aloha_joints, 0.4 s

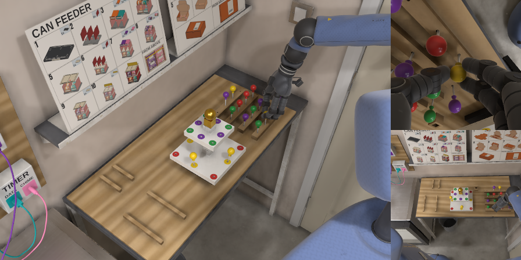R joints 115 47 -124 103 -58 21 -21, 779 -273 91, 1 27 -96, -98 20 4, 13, tips 0 -19 176, 15 18 178, -15 17 177. Torso joints 680. Base. Camera -127 400 1091, 65 -27 -71, -38 -93 1
[2.015, 0.825, -2.164, 1.802, -1.017, 0.368, -0.366, 0.09, 0.000, -0.019, 0.176, 0.015, 0.018, 0.178, -0.015, 0.017, 0.177, 0.680, 0.000, 0.000, 0.000]

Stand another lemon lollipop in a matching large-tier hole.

[2.064, 0.821, -2.169, 1.806, -1.037, 0.405, -0.357, 0.00, 0.000, -0.006, 0.171, 0.015, 0.009, 0.174, -0.015, 0.009, 0.174, 0.680, 0.000, 0.000, 0.000]
